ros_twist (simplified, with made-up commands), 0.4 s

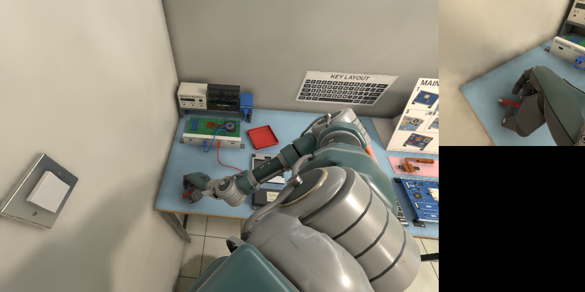R 389 -145 18, 21 52 -83, 95 -30 5, 10, tips 17 29 107, 18 66 108, 6 43 74, -10 40 66, -22 39 60. Base. Head -42 55. Camera 105 -53 719, 42 -38 -82, -67 -74 0

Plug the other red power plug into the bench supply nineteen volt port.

twist: {linear: {x: 0.004, y: 0.000, z: -0.051}, angular: {x: 0.00, y: 0.00, z: 0.00}}
gripper: {position: 0.010}
thumb: {thumb_x: 0.000, thumb_y: 0.000, thumb_z: 0.000}
index: {index_x: 0.000, index_y: 0.000, index_z: 0.000}
middle: {middle_x: 0.000, middle_y: 0.000, middle_z: 0.000}
ring: {ring_x: 0.000, ring_y: 0.000, ring_z: 0.000}
little: {little_x: 0.000, little_y: 0.000, little_z: 0.000}
cmd_vel: {linear: {x: 0.000, y: 0.000}, angular: {z: 0.000}}
head: {pan: 0.00, tilt: 0.00}
